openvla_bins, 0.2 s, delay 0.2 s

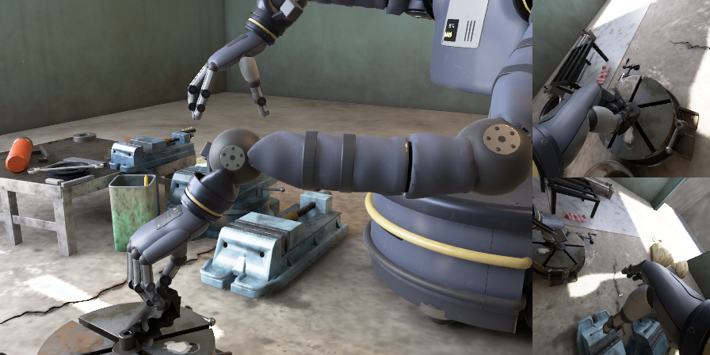R -62 -116 937, 0 96 29, -98 6 -20, 96, tips 15 -12 123, 21 106 124, 4 106 125, -13 107 122, -28 104 102. L -146 157 743, -2 93 36, 97 -7 24, 0, tips 18 -51 120, 24 -57 126, 4 -50 122, -12 -50 122, -27 -52 110. Camera 553, 0 -96 -29

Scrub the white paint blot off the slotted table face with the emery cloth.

128 128 128 128 128 128 255 128 128 128 128 128 128 128 128 128 128 128 128 128 128 128 130 129 125 129 127 129 0 128 128 128 128 128 128 128 128 128 128 128 128 128 128 128
